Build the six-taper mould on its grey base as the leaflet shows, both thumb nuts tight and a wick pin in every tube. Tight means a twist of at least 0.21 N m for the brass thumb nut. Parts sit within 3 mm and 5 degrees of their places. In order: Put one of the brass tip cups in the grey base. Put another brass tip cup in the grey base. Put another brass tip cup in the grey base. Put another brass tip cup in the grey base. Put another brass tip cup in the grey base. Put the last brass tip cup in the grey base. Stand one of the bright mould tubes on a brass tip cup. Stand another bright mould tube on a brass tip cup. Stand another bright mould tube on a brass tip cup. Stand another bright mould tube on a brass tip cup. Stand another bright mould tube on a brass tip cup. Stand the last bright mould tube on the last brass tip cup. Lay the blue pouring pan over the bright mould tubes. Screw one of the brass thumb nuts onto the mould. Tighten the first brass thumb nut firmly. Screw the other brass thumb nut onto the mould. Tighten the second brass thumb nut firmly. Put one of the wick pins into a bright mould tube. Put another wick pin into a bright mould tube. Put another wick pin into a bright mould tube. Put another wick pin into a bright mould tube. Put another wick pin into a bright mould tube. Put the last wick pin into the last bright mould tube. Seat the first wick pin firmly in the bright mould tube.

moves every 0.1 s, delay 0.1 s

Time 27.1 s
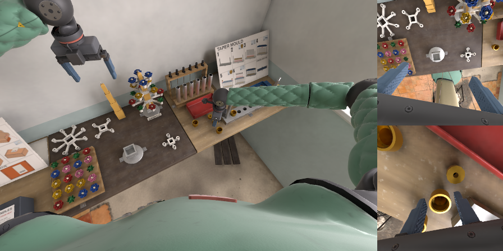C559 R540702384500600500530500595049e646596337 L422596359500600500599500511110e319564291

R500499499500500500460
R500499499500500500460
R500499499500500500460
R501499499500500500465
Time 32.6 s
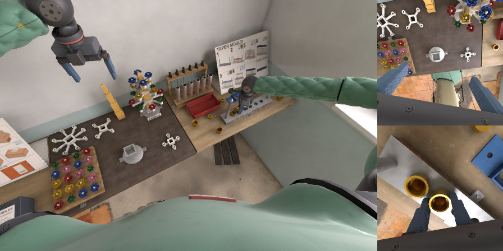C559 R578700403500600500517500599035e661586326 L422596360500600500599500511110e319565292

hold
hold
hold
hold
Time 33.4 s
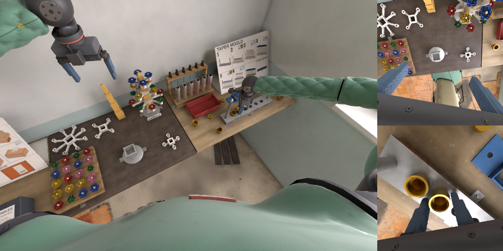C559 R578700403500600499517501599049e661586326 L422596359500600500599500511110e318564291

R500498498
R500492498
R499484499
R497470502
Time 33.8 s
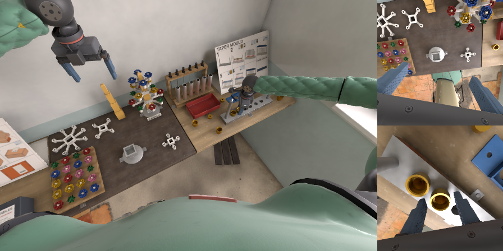C559 R578697403500600499517501599049e661585325 L422596359500600500599500511110e318564291

R493460505
R482459513
R469467519e480497525
R457477523501500500500e469503534
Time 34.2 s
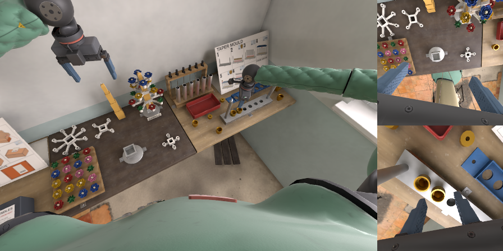C559 R571682408500600500517500599049e659581330 L422596359500600500599500511110e318565292

R451487520e464508535
R447495511e462510534
R447498501
R447500489
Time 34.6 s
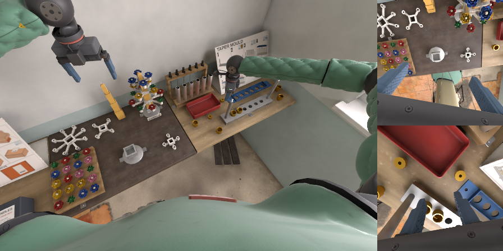C559 R547680413500600500517500599049e647583341 L422596359500600500599500511110e319564291

R449500479
R455501471
R456502466e476512514
R459504462e477512512
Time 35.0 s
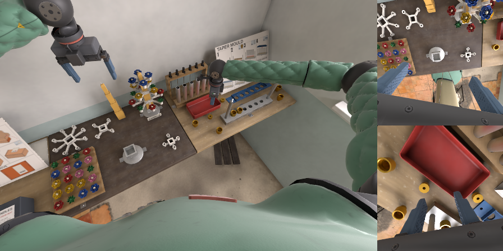C559 R530681403500600500517499599049e638588347 L422596359500600500599500511110e319564291

R462505461e478514510
R466510460e479517508
R468515460e479519507
R476520467500501501500
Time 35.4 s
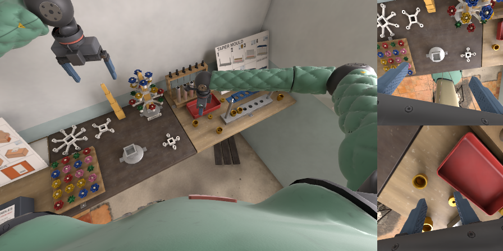C559 R515685387500600501517499599049e631594350 L422596359500600500599500511110e319564291

R484525477
R494523489
R499517495
R501508499
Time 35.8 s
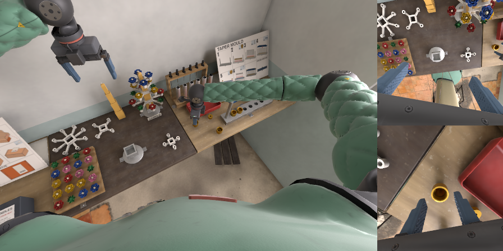C559 R510694381500600500518500598049e627600350 L423596359500600500599500511110e319564291

hold
hold
hold
hold
hold
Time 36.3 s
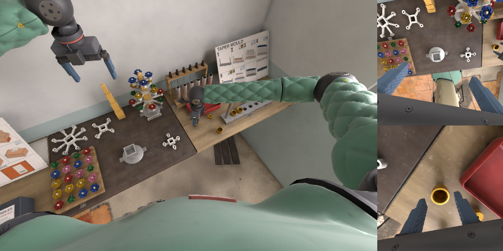C559 R510695381499600500518500598049e627601349 L422596359500600500599500511110e319564291

R502499499
R503499499
hold
hold
hold
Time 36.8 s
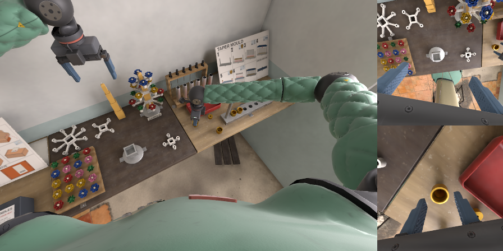C559 R511695381499600500518500598049e627601349 L422596359500600500599500511110e319564291

R500503499
R500508499
R501513498
R502515498
R501513499
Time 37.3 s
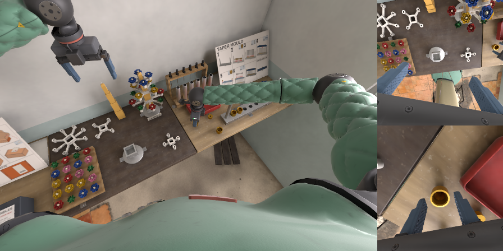C559 R511700381500600500517500598049e626603349 L422596359500600500599500511110e319564291

R501508500
hold
hold
R501498499500500500460
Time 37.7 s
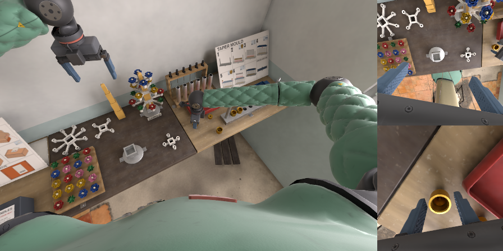C559 R511703381500600500518500598049e626604348 L422596359500600500599500511110e319564291

R501499499500500500460
R501499499500500500460
R501499499500500500463
R501497499
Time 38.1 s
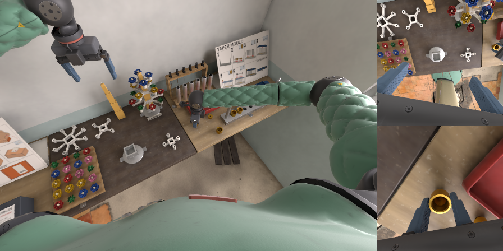C559 R511703381500600500518500598035e626604348 L422596359500600500599500511110e319564291

R501490499e497495504
R502481501e500489505
R509469510
R518461520
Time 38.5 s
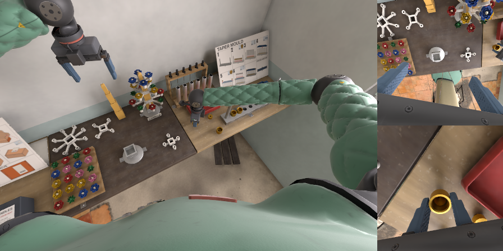C559 R512696383500600500518500598035e628600349 L423596359500600500599500511110e319564291

R527462530
R534468535
R540476535
R543479533e518481495
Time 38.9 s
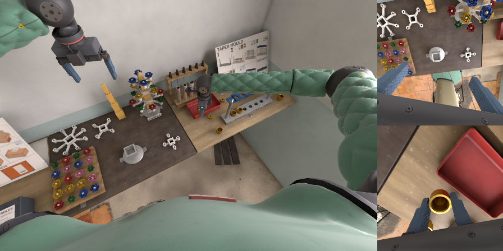C559 R525683396499600500517500598035e636591347 L423596359500600500599500511110e319565291

R549482530e520480493
R550482525
R554484518
R557485513
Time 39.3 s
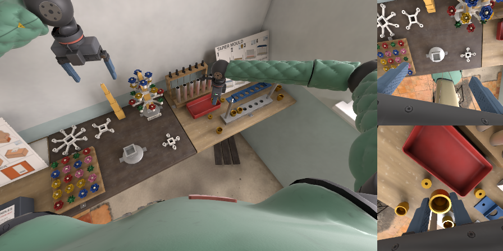C559 R546676407499600500518500598035e648583341 L422596359500600500599500511110e319564291

R557488508500499499500
R558491504e524487480
R559497500e524489478
R557505498e522493477
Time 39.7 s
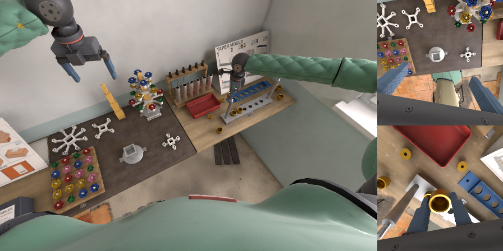C559 R566673410500600500517500599035e660577330 L422596359500600500599500511110e319564291

R551519496e515501481
R542530495e507508488
R527537495e499512497
R512537497
